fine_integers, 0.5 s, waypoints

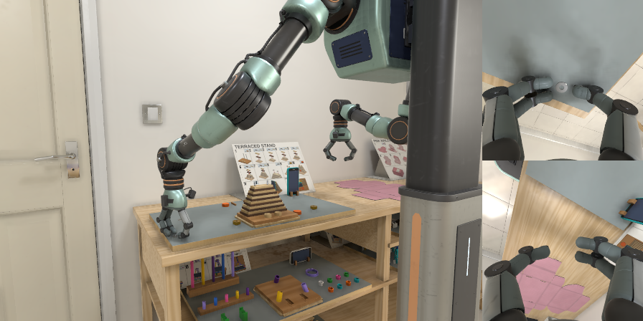R 422 -229 191, 0 0 -100, 87 50 0, 35, tips 0 -26 130, 12 26 131, -12 25 131. L 340 533 18, 0 0 -100, -92 -40 0, 26, tips 0 22 129, 12 -21 131, -12 -21 131. Base. Camera -475 738 326, 88 -46 -10, -47 -88 -2
42193,-22891,19143,-15761,-27171,27,3452,0,-2631,12957,1152,2575,13110,-1151,2487,13068,33970,53322,1806,26268,-17213,-31,2585,0,2205,12931,1151,-2094,13071,-1151,-2085,13074,0,0,0

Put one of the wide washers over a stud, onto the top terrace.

42177,-22901,19169,-15764,-27177,30,3460,0,-2624,12959,1152,2525,13100,-1152,2486,13059,33973,53305,1840,26261,-17211,-31,1549,0,1701,12930,1151,-1623,13047,-1152,-1614,13051,-1,15,-3
